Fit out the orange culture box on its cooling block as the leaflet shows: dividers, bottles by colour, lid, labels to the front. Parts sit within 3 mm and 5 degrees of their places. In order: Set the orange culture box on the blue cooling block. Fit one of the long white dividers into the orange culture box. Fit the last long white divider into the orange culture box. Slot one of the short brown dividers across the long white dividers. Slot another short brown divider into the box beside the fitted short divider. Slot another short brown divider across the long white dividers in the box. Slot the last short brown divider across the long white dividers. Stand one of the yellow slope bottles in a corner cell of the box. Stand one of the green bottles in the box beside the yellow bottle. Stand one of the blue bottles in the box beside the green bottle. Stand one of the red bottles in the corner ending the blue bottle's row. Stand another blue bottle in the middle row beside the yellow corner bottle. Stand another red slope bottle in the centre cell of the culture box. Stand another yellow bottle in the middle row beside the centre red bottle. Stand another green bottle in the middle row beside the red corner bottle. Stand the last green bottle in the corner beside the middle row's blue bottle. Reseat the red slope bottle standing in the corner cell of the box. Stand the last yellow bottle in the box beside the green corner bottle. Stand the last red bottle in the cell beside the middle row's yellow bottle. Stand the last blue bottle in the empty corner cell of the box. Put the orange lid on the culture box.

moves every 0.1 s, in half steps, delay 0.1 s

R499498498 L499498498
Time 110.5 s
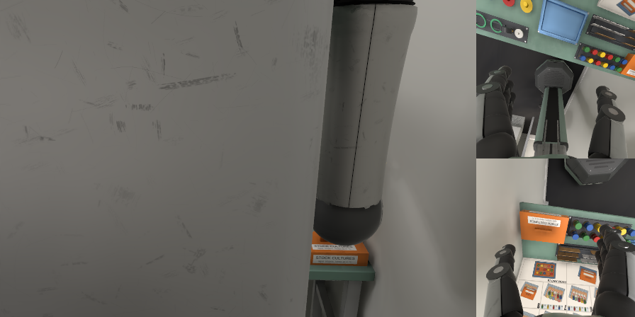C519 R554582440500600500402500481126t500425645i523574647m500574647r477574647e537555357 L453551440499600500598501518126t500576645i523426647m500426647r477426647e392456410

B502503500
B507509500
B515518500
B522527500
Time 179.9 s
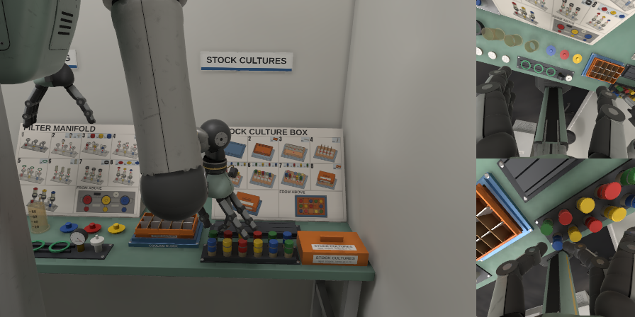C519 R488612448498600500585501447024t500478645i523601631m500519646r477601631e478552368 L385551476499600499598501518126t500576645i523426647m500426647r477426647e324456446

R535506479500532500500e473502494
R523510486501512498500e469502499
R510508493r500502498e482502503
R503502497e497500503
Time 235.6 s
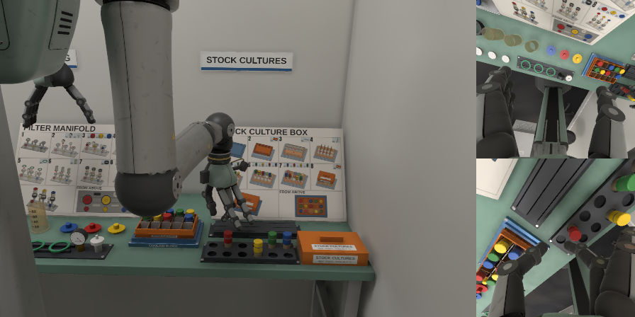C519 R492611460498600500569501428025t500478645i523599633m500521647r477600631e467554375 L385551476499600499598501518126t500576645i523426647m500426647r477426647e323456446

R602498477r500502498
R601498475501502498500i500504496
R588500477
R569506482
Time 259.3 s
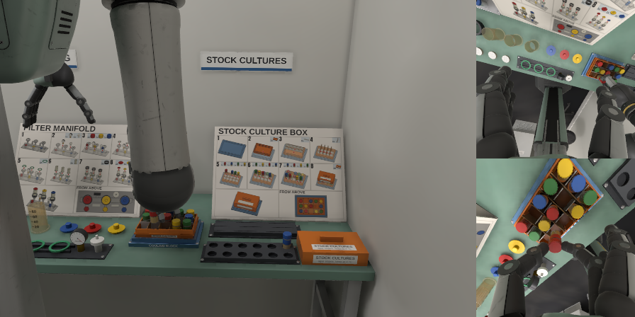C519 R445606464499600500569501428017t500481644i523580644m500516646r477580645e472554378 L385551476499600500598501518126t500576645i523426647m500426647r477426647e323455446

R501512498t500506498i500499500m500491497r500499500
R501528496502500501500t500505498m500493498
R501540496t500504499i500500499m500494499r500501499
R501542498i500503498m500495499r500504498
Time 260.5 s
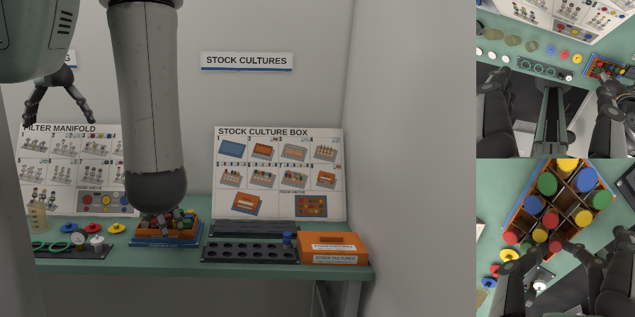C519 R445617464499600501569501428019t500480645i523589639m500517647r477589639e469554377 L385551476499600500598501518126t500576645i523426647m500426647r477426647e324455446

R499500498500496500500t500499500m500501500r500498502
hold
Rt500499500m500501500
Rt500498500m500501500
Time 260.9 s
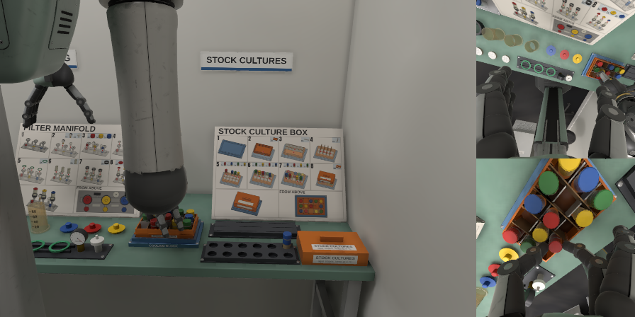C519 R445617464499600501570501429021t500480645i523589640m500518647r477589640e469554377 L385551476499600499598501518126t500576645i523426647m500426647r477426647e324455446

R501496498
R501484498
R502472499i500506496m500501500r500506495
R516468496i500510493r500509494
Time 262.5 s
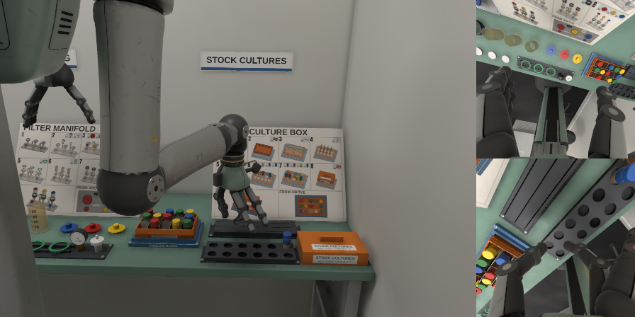C519 R500611457498600501570502428025t500478645i523602629m500520647r477600632e460554375 L385551476499600499598501518126t500576645i523426647m500426647r477426647e323456446

R604498484
R604498484501502498500
R598498484
R581502486
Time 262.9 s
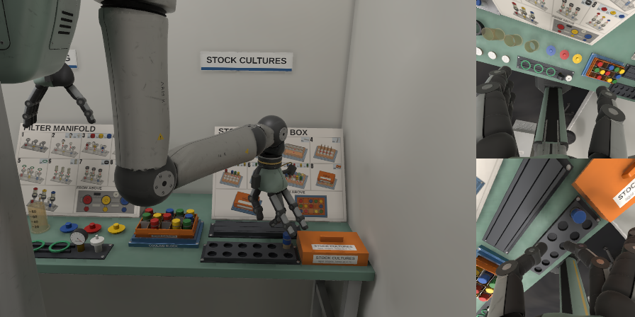C519 R523611454498600501569502428025t500478645i523602629m500520647r477600631e464555385 L385551476499600499598501518126t500576645i523426647m500426647r477426647e323456446

R559510490
R533524493
R513534498
R501534498
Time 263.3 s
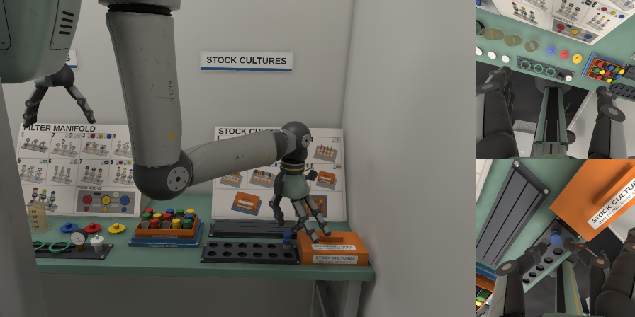C519 R535615453499600501569502428025t500478645i523602629m500520647r477600631e469555390 L385551476499600499598501518126t500576645i523426647m500426647r477426647e323456446

R497526497
R497514497
hold
hold
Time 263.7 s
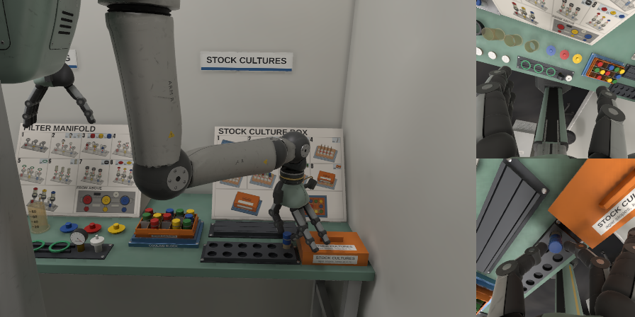C519 R534620453499600501569501428025t500478645i523602629m500520647r477600631e469555391 L385551476499600499598501518126t500576645i523426647m500426647r477426647e323456446

hold
R499498498500502500500t500503500m500496499r500503498
R499498498500504500500t500504500m500494499
Rt500504500m500494500
R498496499t500502500m500501500
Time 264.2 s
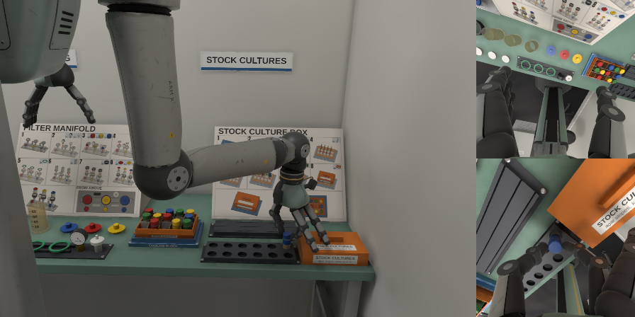C519 R534620453499600501568501426020t500479645i523602629m500517646r477602630e469555391 L385551476499600499598501518126t500576645i523426647m500426647r477426647e323456446

R498484499t500502499i500499501m500496498r500499500
R499468498t500505498i500496504m500491496r500495504
R499442498t500508497i500494505m500486495r500494505
R496424499i500494505r500494505
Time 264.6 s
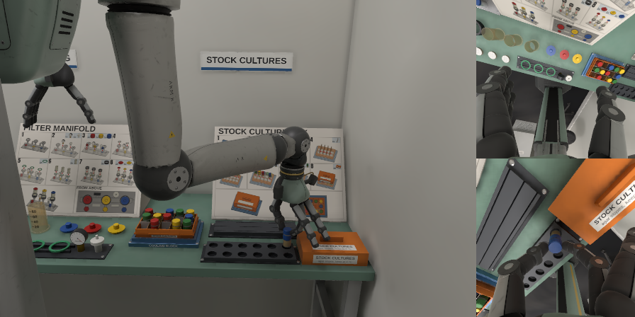C519 R534616453499600501568501426018t500480645i523601631m500517646r477600631e469555390 L385551476499600499598501518126t500576645i523426647m500426647r477426647e323456446

R489430501i500492506r500494505
R475448501i500494504r500493505
R449470504r500493504
R423488507i500499500r500493504e470500475
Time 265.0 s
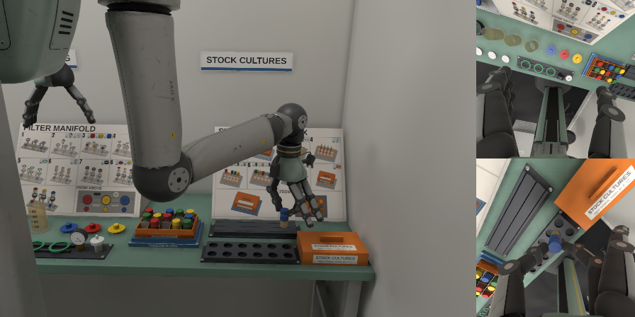C519 R531602454499600501568501426017t500481644i523588640m500516646r477592637e469555389 L385551476499600499598501518126t500576645i523426647m500426647r477426647e323456446

R404498510r500493504
R395500510r500493504
R393498511
R395498512r500494503
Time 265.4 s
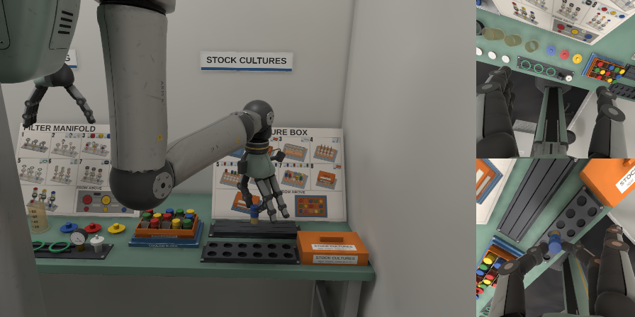C519 R510602456500600501568501426017t500481644i523584643m500516646r477584642e463555381 L385551476499600499598501518126t500576645i523426647m500426647r477426647e323455446

R395500512499498502500r500494503
R395500512
R395498512
R395498512502500501500
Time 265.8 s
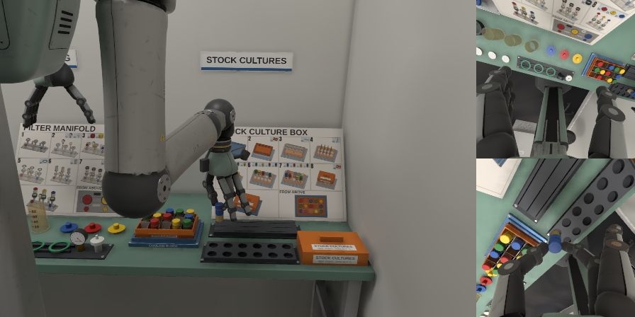C519 R487602459499600500568501427017t500481644i523584643m500516646r477578645e463554372 L385551476499600499598501518126t500576645i523426647m500426647r477426647e324455446

R395498512e514500496
R395498512
R395498512
R395498512499498502500
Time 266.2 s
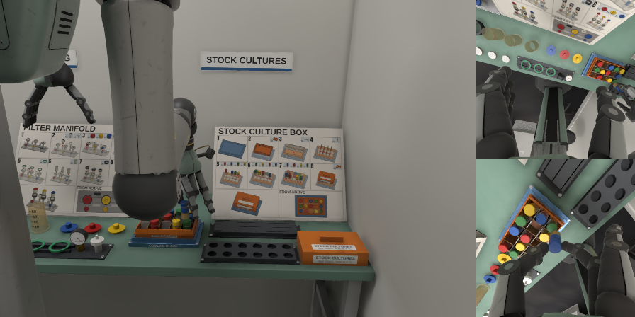C519 R464602461500600501568501427017t500481644i523584643m500516646r477578645e468553370 L385551476499600499598501518126t500576645i523426647m500426647r477426647e324456446

R397498512
R403500512
R425504508
R449508504
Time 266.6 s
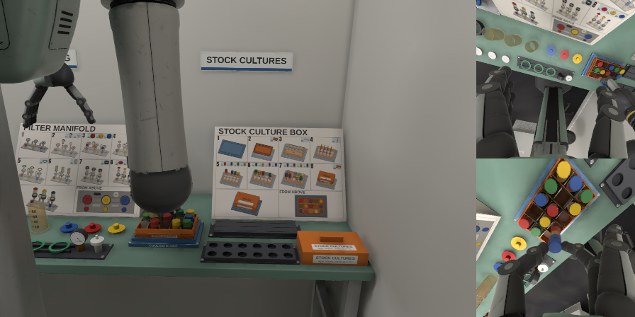C519 R442602464500600501569501427017t500481644i523584643m500516646r477578645e471554377 L385551476499600499598501518126t500576645i523426647m500426647r477426647e324456446

R473518501
R490522499
R499516498
R501504498502500501500
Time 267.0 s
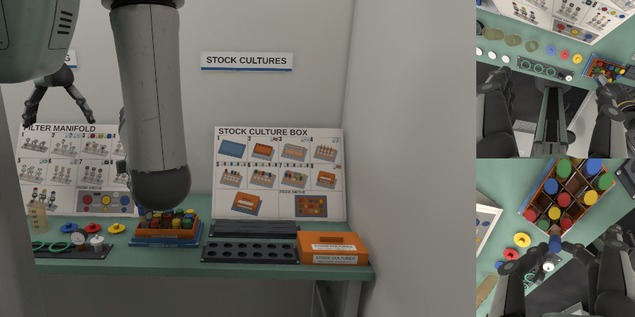C519 R437606465499600500569501428017t500481644i523584643m500516646r477578645e471555380 L385551476499600500598501518126t500576645i523426647m500426647r477426647e323455446

hold
hold
R501512498t500506498m500491497
R501528498498500499500t500505498m500493498
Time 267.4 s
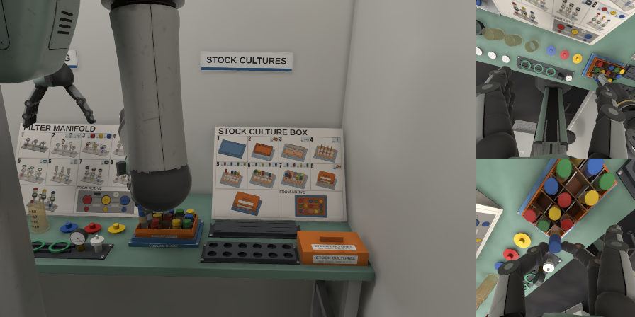C519 R437607465499600501569502428017t500481644i523584643m500516646r477578645e471554380 L385551476499600499598501518126t500576645i523426647m500426647r477426647e323455446

R501540498t500504499i500506496m500494499r500502499
R500542500i500507495m500495499r500505498
R501532498t500503499i500508495r500507497
R501518498i500508494m500495498r500507496
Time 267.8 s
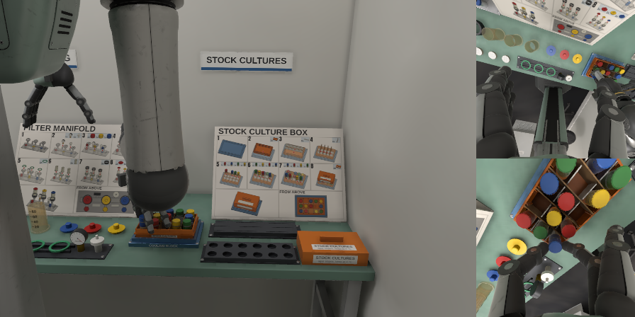C519 R437615465499600500569500428018t500481644i523586642m500517647r477580644e469555380 L385551476499600499598501518126t500576645i523426647m500426647r477426647e323455446

Rt500502499i500508494r500506496
R499500498m500496498r500506497
Ri500506496r500505497
Ri500506495r500504498
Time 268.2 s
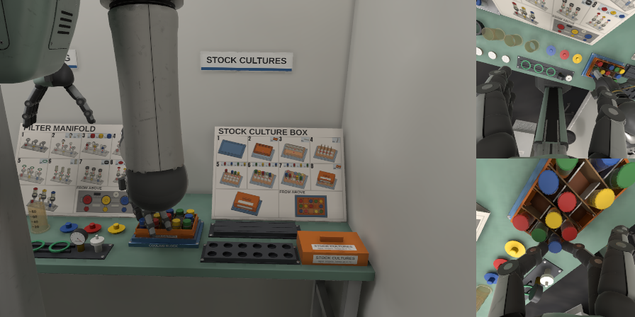C519 R437617465499600500569501428019t500480644i523590640m500517646r477589640e469555379 L385551476499600499598501518126t500576645i523426647m500426647r477426647e323455446

Ri500504497m500497499r500501499
R500498500500498500500t500501500i500499500m500499500r500499500
Rt500499500i500498501m500501500r500498501
R501498498500498500500r500499501
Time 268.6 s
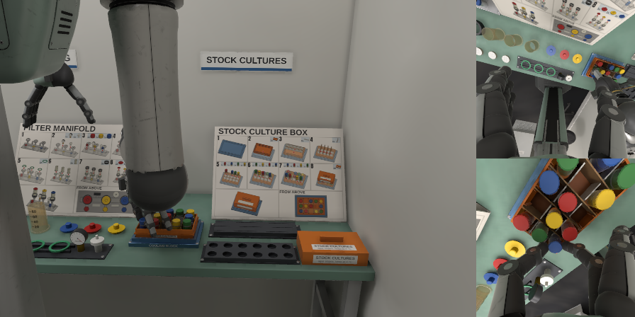C519 R437617465499600500570501428020t500480644i523589640m500517647r477589639e469555380 L385551476499600499598501518126t500576645i523426647m500426647r477426647e324456446

Rt500498500i500502499m500501500
hold
R499496498
R499488498i500506496m500502500r500503498
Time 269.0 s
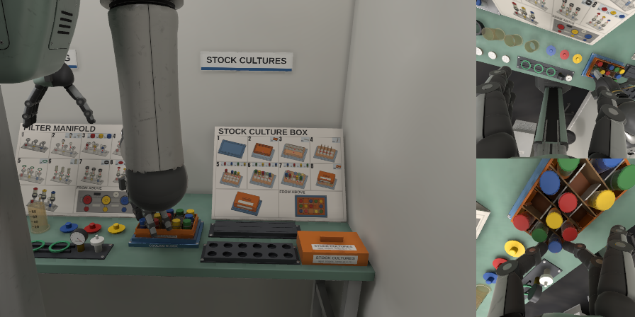C519 R437617465499600500570501429022t500478645i523588641m500518647r477589639e469555380 L385551476499600499598501518126t500576645i523426647m500426647r477426647e323455446

R501476498502498501500i500507495r500508494
R507464498500490500500r500510492
R514458496500478500500i500505496r500510493
R524470496500464500500i500505496r500507495
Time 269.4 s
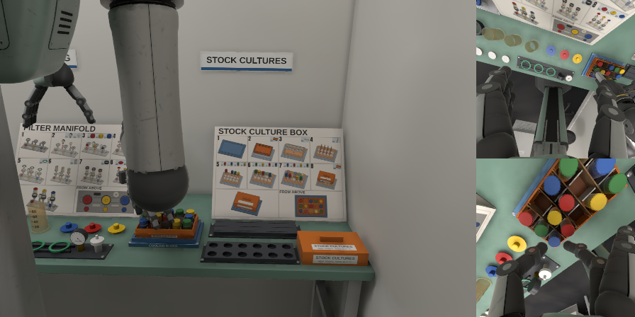C519 R438611465499600500574501432024t500478645i523594636m500520647r477596634e470555379 L385551476499600499598501518126t500576645i523426647m500426647r477426647e323456446

R533486495500450500500r500504497e485500487
R535494493500446500500r500502498e481500486
R535498493501448498500i500504496e484498489
R533498495501460498500i500504496r500502498e488498492
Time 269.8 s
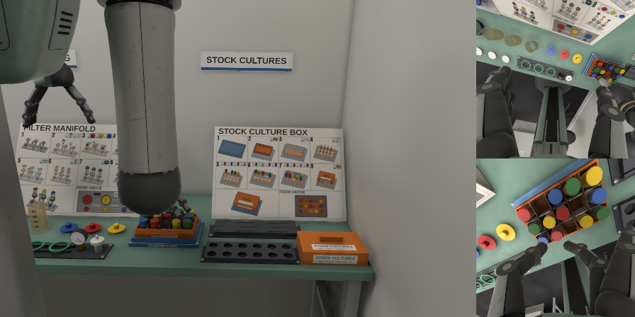C519 R445608464499600500593501463024t500478645i523598633m500520647r477600631e467554376 L385551476499600499598501518126t500576645i523426647m500426647r477426647e323456446

R526498495500474500500r500504496e491500495
R514498496500488500500i500506494r500504496e496500501
R505500497i500507494
hold
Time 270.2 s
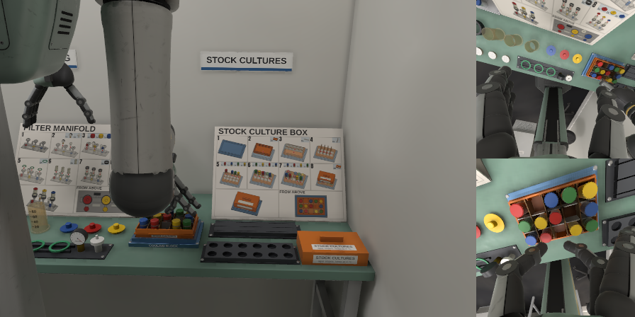C519 R450608463499600500598501479025t500478645i523598633m500520647r477600631e465554374 L385551476499600499598501518126t500576645i523426647m500426647r477426647e323456446

Ri500504496
R499498498m500501500r500502498
Rt500492503i500496503m500508502r500499501
Rt500477506i500488510m500524505r500494505
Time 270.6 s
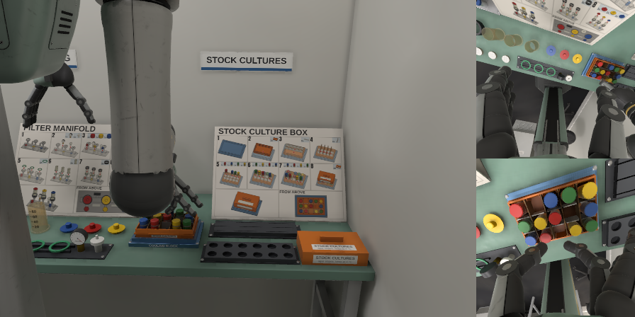C519 R450608463499600500598501479025t500478645i523602629m500521647r477600632e465554374 L385551476499600499598501518126t500576645i523426647m500426647r477426647e324455446

Rt500461504i500478515m500542503r500485510
Rt500456499i500476514m500544498r500478512
Rt500466496i500484509m500532495r500483509
Ri500490504m500518495r500488505
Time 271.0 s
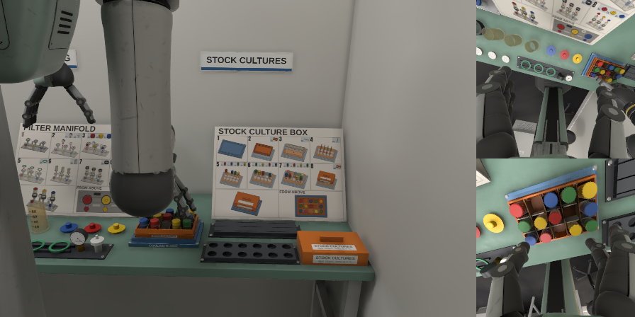C519 R450608463499600500598501479103t500441650i523581644m500562650r477583643e466554374 L385551476499600499598501518126t500576645i523426647m500426647r477426647e324455446

Rt500487496
Rt500492497m500503499
Rt500495498r500498501
R502498499t500500499i500498500m500498500r500497501
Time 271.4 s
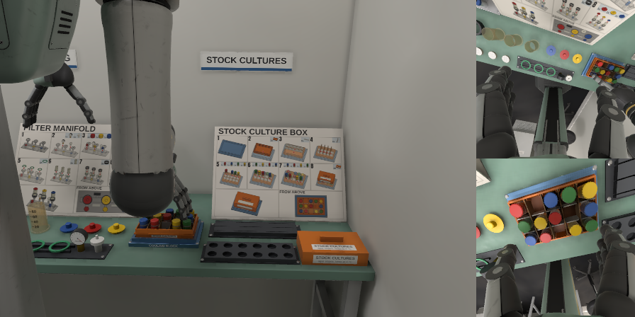C519 R450608463499600500598501479126t500426645i523574646m500574646r477575646e466554374 L385551476499600499598501518126t500576645i523426647m500426647r477426647e324455446

R513498498t500505500i500494500m500494500r500493501
R529498494500496500500t500508500i500491500m500491500r500491500
R559498490500488500500t500510500i500490500m500490500r500489500
R585498487501480498500t500510500i500490500m500490500r500489500
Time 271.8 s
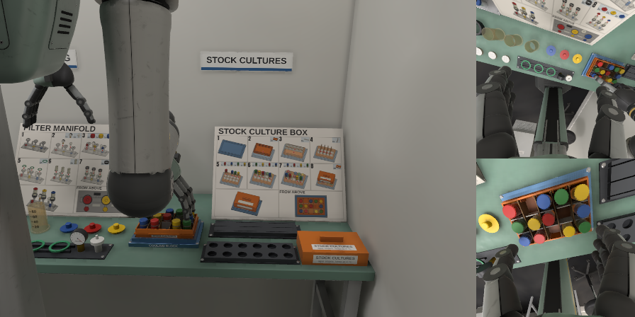C519 R454608463499600500598501481117t500431645i523567647m500566647r477567647e465554373 L385551476499600499598501518126t500576645i523426647m500426647r477426647e324455446

R602498485499464498500t500508500i500490500m500489500r500489500
R610498486499450498500t500507500i500489500m500489500r500489500
R608498487501442496500t500506500i500488500m500489500r500489500
R606498486501440496500t500507500i500488500m500489500r500489500
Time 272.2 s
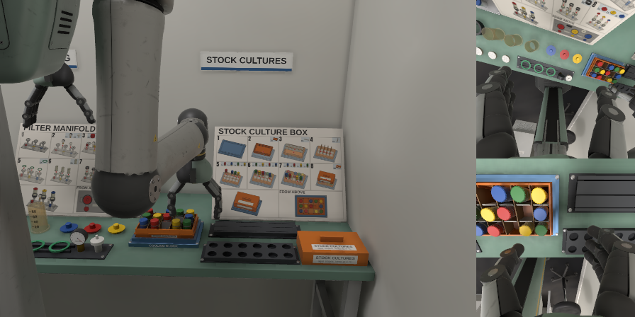C519 R477608460500600500599500511095t500440646i523554647m500554647r477554647e460553372 L385551476499600500598501518126t500576645i523426647m500426647r477426647e323455446

R602498485501440496500t500507499i500488500m500488500r500489500
R602498485501440496500t500508499i500488500m500488500r500489500
R604498486501440496500t500509499i500488500m500488500r500489500
R604498484501440496500t500509500i500488500m500488500r500488500
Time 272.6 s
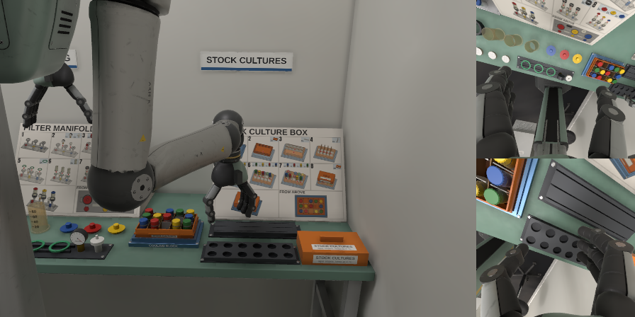C519 R499608458502600502585497553075t500448645i523540647m500540647r477541647e456554378 L385551476499600499598501518126t500576645i523426647m500426647r477426647e323456446

R604498484501440496500t500510500i500488500m500488500r500488500
R604498486503440497500t500510500i500488500m500489500r500488500e528502564
R604496486503440497500t500510500i500495500m500495500r500494500
R602496485502442499500t500511500i500495500m500495500r500495500
